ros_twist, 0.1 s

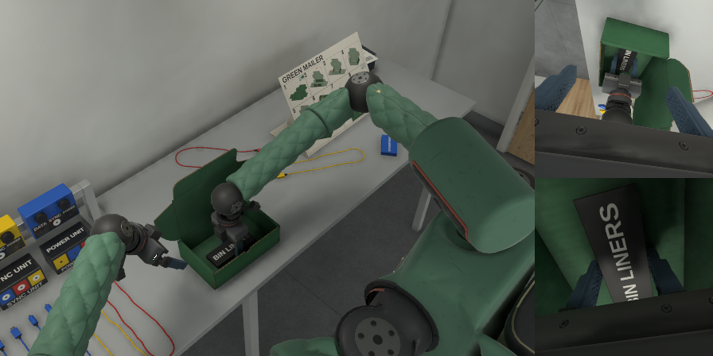R 663 53 19, -1 0 -100, -100 4 1, 55. L 648 270 217, -1 -58 -82, 100 -2 1, 110. Base. Camera -109 674 1296, 50 -50 -71, -71 -70 0

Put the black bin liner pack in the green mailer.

right_twist: {linear: {x: 0.000, y: 0.000, z: 0.000}, angular: {x: 0.00, y: 0.00, z: 0.00}}
right_gripper: {position: 0.077}
left_twist: {linear: {x: 0.000, y: 0.000, z: 0.000}, angular: {x: 0.00, y: 0.00, z: 0.00}}
left_gripper: {position: 0.110}
cmd_vel: {linear: {x: 0.000, y: 0.000}, angular: {z: 0.00}}
